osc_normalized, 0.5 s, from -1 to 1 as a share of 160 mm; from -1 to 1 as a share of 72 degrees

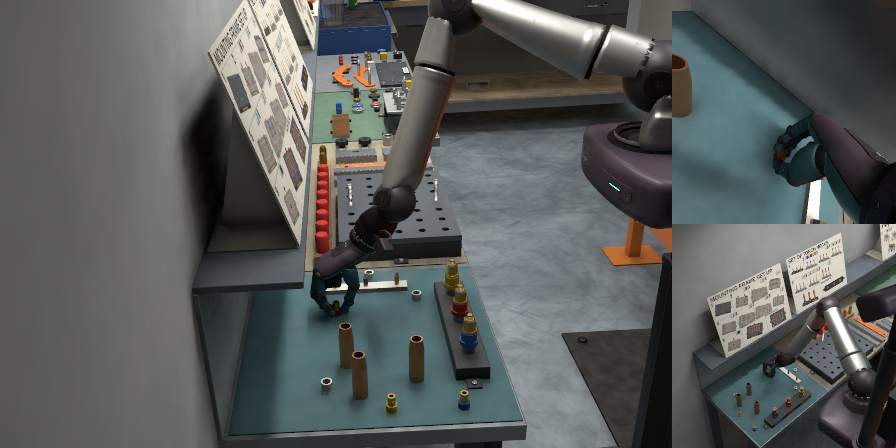R 601 -50 17, 0 0 -100, 100 -6 0, 10, tips 15 34 124, 25 57 126, 6 59 125, -10 40 63, -21 39 57. Base. Camera 650 1075 753, -5 -89 -45, -100 8 -6

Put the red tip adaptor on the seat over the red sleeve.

[-0.460, 0.187, 0.277, -0.005, 0.002, 0.432, 1.00, 0.001, 0.022, -0.005, -0.004, -0.007, -0.002, 0.001, -0.007, -0.006, -0.002, -0.001, -0.024, -0.003, 0.000, -0.015, 0.000, 0.000, 0.000]
